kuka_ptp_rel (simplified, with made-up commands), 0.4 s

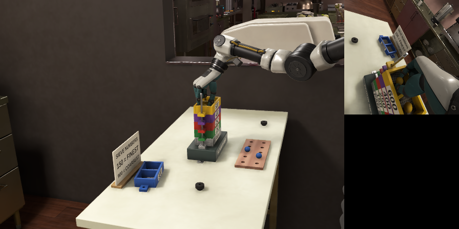R joints 53 34 47 53 -83 -58, 588 -471 956, 1 1 -100, 80 60 2, 8, tips 15 32 125, 16 64 126, 7 45 63, -11 43 56, -22 41 51. Torso joints 394. Base. Camera 340 911 1375, 25 -92 -31, -97 -25 -5

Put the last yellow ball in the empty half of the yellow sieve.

GRIP(6.4)
SET_thumb({thumb_x -0.9, thumb_y -14.0, thumb_z 3.9})
SET_index({index_x -1.6, index_y 13.4, index_z 4.2})
